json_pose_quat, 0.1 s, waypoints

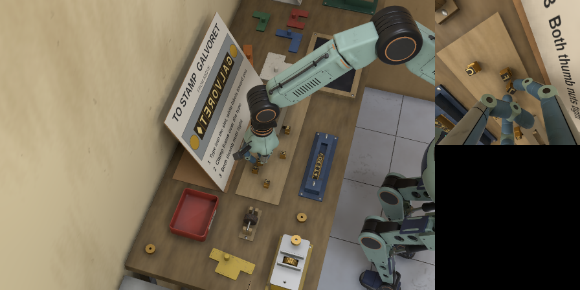R 454 315 37, -1 -1 -100, 68 -74 0, 29, tips 0 28 103, 17 10 147, -17 9 147. Base. Camera 90 1174 1422, 29 -50 -81, -88 -48 -2
{"arm": {"position": [0.454, 0.315, 0.037], "rotation": [0.002, 0.932, 0.363, -0.006], "gripper": 0.029, "thumb": [0.000, 0.028, 0.103], "index": [0.017, 0.010, 0.147], "middle": [-0.017, 0.009, 0.147]}, "base": [0.000, 0.000, 0.000]}

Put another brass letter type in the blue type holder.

{"arm": {"position": [0.454, 0.315, 0.033], "thumb": [0.000, 0.028, 0.102], "index": [0.017, 0.009, 0.147]}}
